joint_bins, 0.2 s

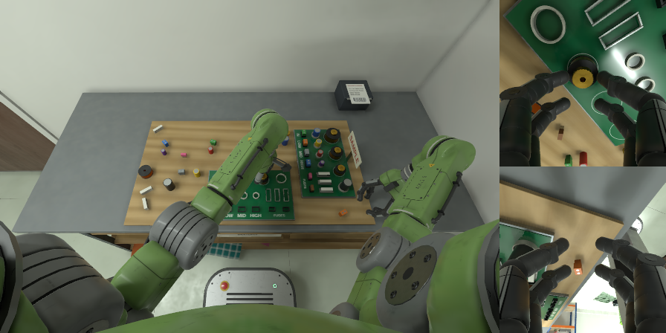R joints 41 -27 91 32 129 149 -120, 353 -378 62, -12 32 -94, -93 -36 0, 29, tips 18 -23 147, 18 22 146, -18 22 146, -18 -23 146. L joints -33 -10 81 25 36 -118 39, 467 -34 55, 4 6 -100, -83 56 0, 30, tips 19 23 147, 18 -23 147, -18 -23 147, -18 23 147. Torso joints 711. Base. Head 0 60. Camera 99 -2 741, 50 0 -87, 0 -100 0

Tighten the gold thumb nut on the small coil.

128 128 129 128 128 129 128 60 128 128 128 128 128 128 128 128 128 128 128 128 128 128 135 119 132 124 217 60 128 128 128 128 128 128 128 128 128 128 128 128 127 128 128 128 128 128
